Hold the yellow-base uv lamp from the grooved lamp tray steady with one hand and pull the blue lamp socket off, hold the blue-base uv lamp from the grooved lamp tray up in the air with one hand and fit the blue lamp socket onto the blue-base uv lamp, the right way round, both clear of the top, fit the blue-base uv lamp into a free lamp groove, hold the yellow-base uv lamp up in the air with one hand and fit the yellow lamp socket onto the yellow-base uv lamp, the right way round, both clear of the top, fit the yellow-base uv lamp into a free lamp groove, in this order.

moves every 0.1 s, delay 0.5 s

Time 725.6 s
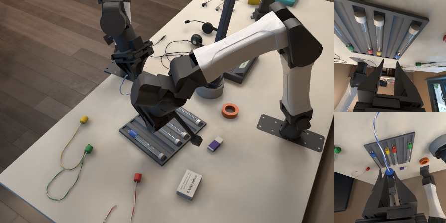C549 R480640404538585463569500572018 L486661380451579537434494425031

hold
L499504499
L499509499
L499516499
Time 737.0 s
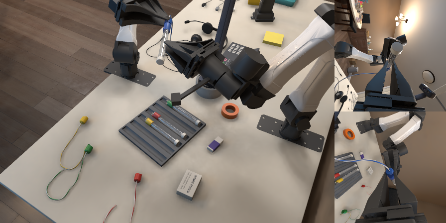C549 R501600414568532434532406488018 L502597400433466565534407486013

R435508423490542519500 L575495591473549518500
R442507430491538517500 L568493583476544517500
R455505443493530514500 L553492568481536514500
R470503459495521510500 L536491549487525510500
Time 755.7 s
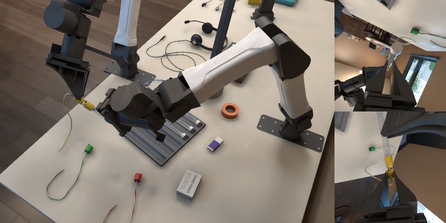C549 R443634380473569433513433427018 L459642376419535548456517412014

R494494501499500500500 L497495500500501502500
R497494501499500500500 L498497501500501501500
L498499500
R504498500
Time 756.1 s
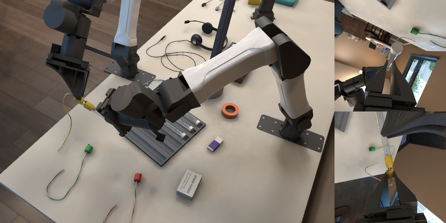C549 R443634380473569433513433427018 L459642376419535547456517412014

R504498499499499499500
hold
hold
R503498500
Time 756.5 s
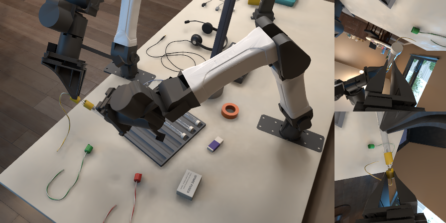C549 R440634381471569433513434426018 L459641376419535548456518412014

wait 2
R503497499
R504495498500499499500
R504494497500498499500
R503494496
R502496497
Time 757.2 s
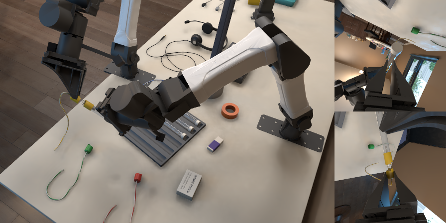C549 R441633381472569433513434426018 L459642376420535548456518412014

R502497498
hold
R501498499
hold
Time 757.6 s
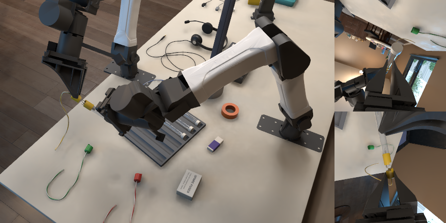C549 R441632380473569433513434426018 L459642376420535548456518412014

hold
R501499499
R502500498
R504502498 L498499500
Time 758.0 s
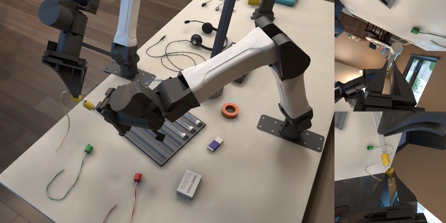C549 R442632380473569433513434426018 L459642376420535548456518412014

R505505499 L498497500500501502500
R508508501501499498500 L495491500499501505500
R511508503502497497500 L493486503498502507500
R513509504503496496500 L491481501498502509500
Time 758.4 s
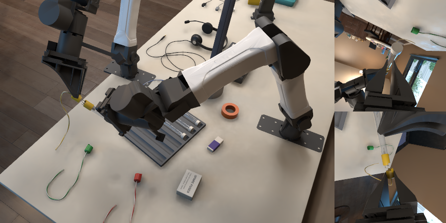C549 R442632380473569433513434426018 L459642376420535548456518412014

R515511504503495495500 L490478501498502510500
R516511504 L489477501
hold
L489476501497502511500
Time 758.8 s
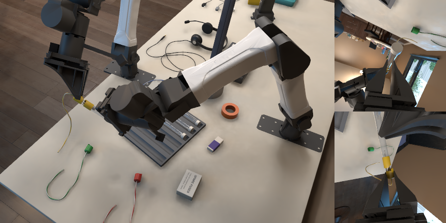C549 R443633379474569433513434426018 L459641377420535548455518412014

R515511504
hold
hold
L489476502
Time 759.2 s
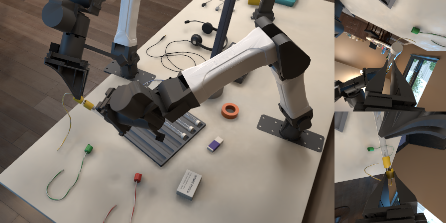C549 R443633380473569432513433427018 L459641377420535548455518412014

hold
hold
hold
hold
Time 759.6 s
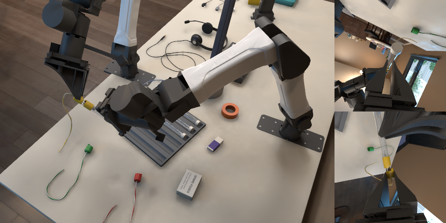C549 R443633379473569432513433427018 L459641377420535548455517412014

hold
hold
hold
R512509504504495495500 L491479501498502510500
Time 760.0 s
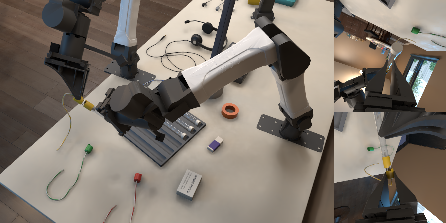C549 R443633379473569432513433427018 L459641377420535548455517412014

R508507504503496496500 L492482501498501508500
R502503504502497497500 L494488500499501506500
R497499504501499499500 L497494499499500504500
R495498503500500500500 L498496500500500502500
R496497502500501500500 L499499498500500501500
R499498501 L499499500
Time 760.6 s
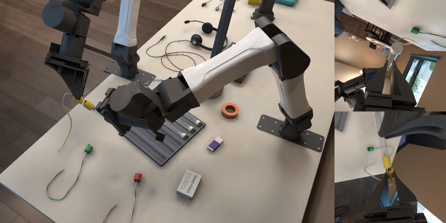C549 R443633379473569432514433427018 L459642376420535548455518412014

R502499500 L500499500
hold
L500501500500500500500
L500500500
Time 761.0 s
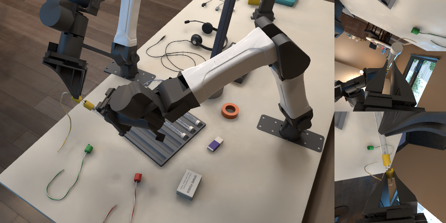C549 R441633380473568432514433427018 L459642376420535548456518412014

hold
hold
R501500501
R503502500
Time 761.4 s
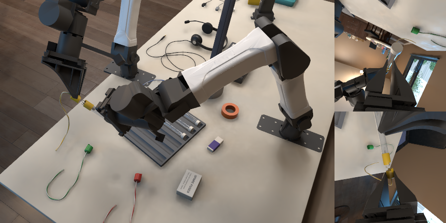C549 R441633380472568433514433427018 L459642376419535548456518412014

R505504500 L499498499500500501500
R507506500 L499496500500500502500
R509507502501498498500 L496490501499501504500
R513509503502496496500 L493483500498501507500
R515510504503495495500 L491478500498501509500
R516511504504495494500 L490475501498502510500
R515511505 L490475500
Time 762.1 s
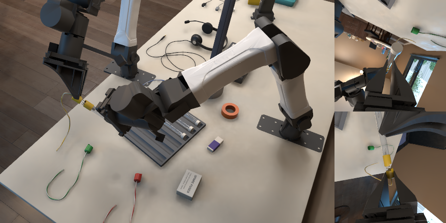C549 R442633380472569433513433427018 L459642376419535548456518412014

hold
hold
R526517508506491491500 L484458505496503517500
R539524512509487486500 L479439509494504525500
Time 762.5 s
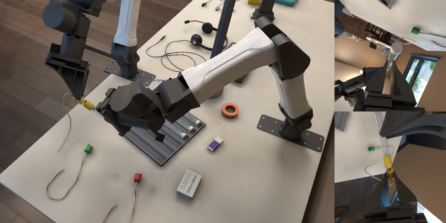C549 R443634380473569432514433427018 L459642377420535548455517412014

R555532519513483480500 L474415515492507535500
R571539527517478473500 L469389521489509545500
R583544534521474469500 L469368526488511553500
R592548540523470465500 L469349531486512559500
R596549544525469462500 L470338534485513564500
R601550547527468459500 L471328537484514567500
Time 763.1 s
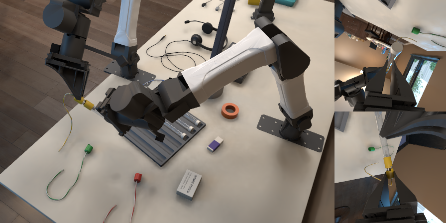C549 R444634380474569432513433427018 L459641377420535548455517412014

R606551550528467457500 L473319540483515571500
R609549553528466455500 L473313542483516573500
R604548551527468458500 L473320540484515570500
R594545545525471462500 L472335535485514565500
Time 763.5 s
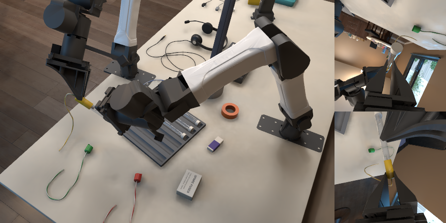C549 R446635380477570432513433427018 L458640377419533548454515412014

R576540534520476470500 L471367528488511553500
R555532523514482479500 L473403520491508538500
R531522512509490488500 L481441511495505523500
R510511504504497496500 L490476503498501509500
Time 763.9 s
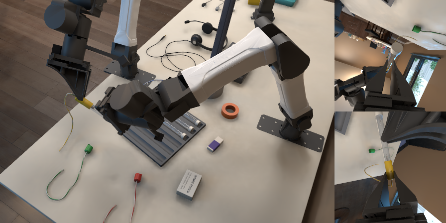C549 R447636380478570433514434426018 L457639377419533548454514412014

R494500499500503502500 L500501499501499498500
R482491496496507507500 L508520496502498490500
R481489495495507507500 L509523495502497489500
L509524497
R483490495
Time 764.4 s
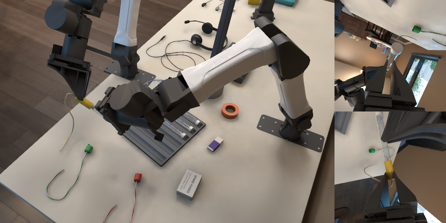C549 R445635380475569432514433427018 L458641377419534548455516412014

R484490495 L509524498503498489500
hold
L509524498
L509524498502498490500
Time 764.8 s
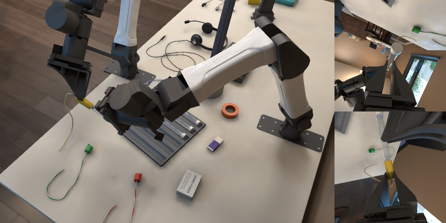C549 R444634380472568432513433427018 L459641377419535548455518412014

R486491495496505505500 L508521498502498491500
R489493496497504505500 L506517498502498492500
R493495497498503503500 L504513498501499495500
R497498498498502502500 L501507498500499497500
R498500499499501501500 L500504499500499499500
R499501500500501500513 L499502498500499499500
L499501498500499500500
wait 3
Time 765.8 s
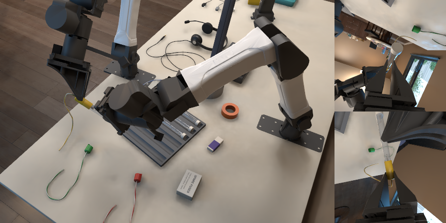C549 R444634380472568432514433427018 L458641377420535548455517412014

R498499502
R498496504
R498491508500500501500 L499501499
R496486511500499502500 L501503498499499499500
R493487513502496506500 L506509495496499496500
R490493512504492510500 L512517494492499493500
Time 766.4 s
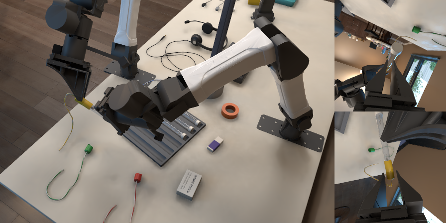C549 R444634380473568432513433427031 L458641377420535548455518412014

R485504510507487516500 L521526493487500489500
R481513508510483521500 L531530491482502487500
R478521507513481523500 L541529497479507486500
R477528508516481523500 L546524506479512486500
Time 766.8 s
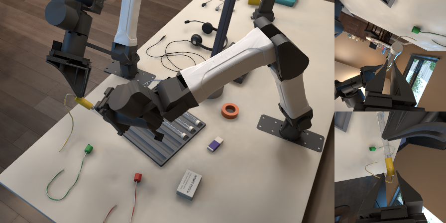C549 R443632382472568433514434427031 L458642376419535548456518412014

R477532510517482521500 L546516513481516488500
R478532510516484518500 L543511516483518490500
R482525509512488513500 L533506514487515493500
R487517508509492509500 L523502511491511495500
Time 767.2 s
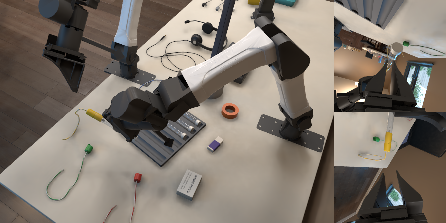C549 R438633386469568434537445425031 L466652374426553541458511410014

R493509505 L512499507495507498500
hold
R498502501 L502498501
hold
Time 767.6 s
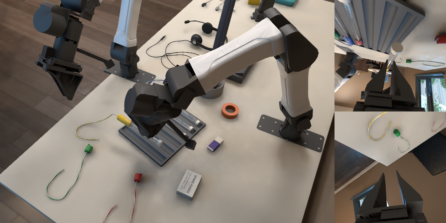C549 R430643389464572440566474429031 L483660378445574538442498418014

R498502501
hold
hold
L500500501
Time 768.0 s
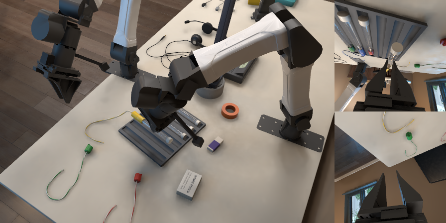C549 R427647391463573443572484433031 L489661381453580537434496425014

L500504501500500501500
L499511501
L498517502
L498521501501500501500
L499523501
L499520502
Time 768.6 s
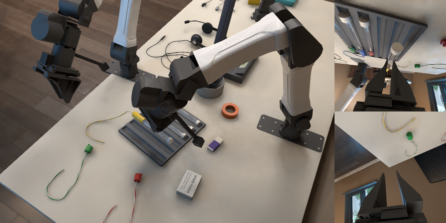C549 R426647391463573443572484433031 L489662381453580537434496425014

L500516500
L500510501
L500507501500500500517
hold
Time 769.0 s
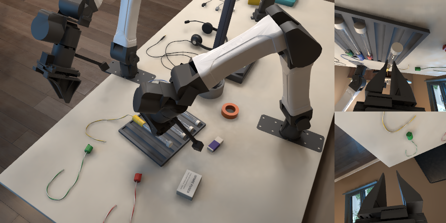C549 R426647391463573443572484433031 L489667381452579537434495425014

hold
hold
hold
hold
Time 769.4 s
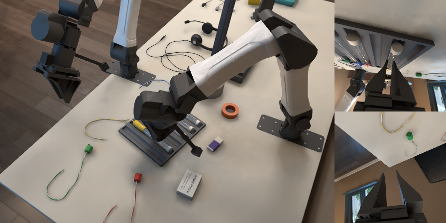C549 R426647391463573443572484433031 L489673381452580537434495425014

L501498500
L501491500
L501480500500500500500
L502468499
L508457500
L517453501499500503500
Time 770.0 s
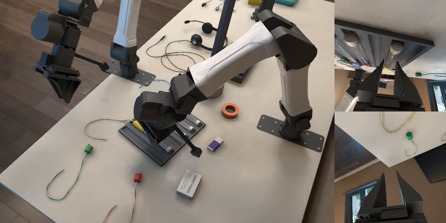C549 R426647391463573443572484433031 L489673381452579537434495425031

L527456501
L533463501500500501500
L530473501
L522483502
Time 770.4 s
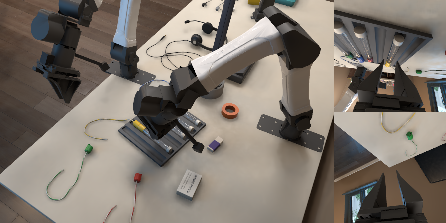C549 R426647391463573443572484433031 L490666381453580537434496425031

L512491502
hold
hold
hold
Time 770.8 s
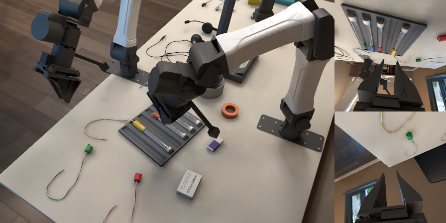C549 R426647391463573443572484433031 L500651381451579537434494425031

L502499500
hold
hold
hold
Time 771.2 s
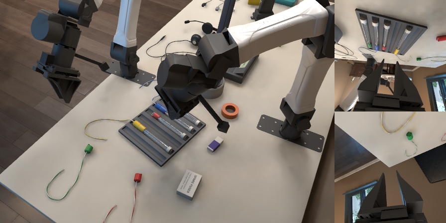C549 R426647391463573443572484433031 L503648382451579537434494425031

hold
hold
hold
hold
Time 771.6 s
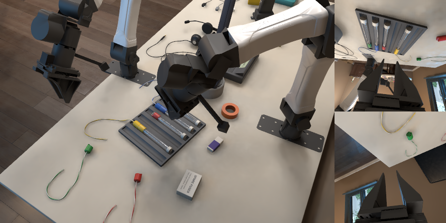C549 R426647391463573443572484433031 L503648382451579537434494425031

hold
hold
hold
hold
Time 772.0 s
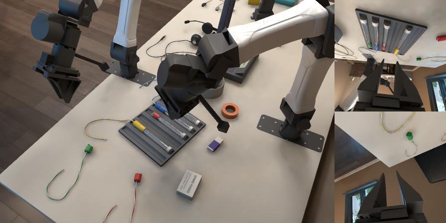C549 R426647391463573443572484433031 L503648382451579537434494425031

done
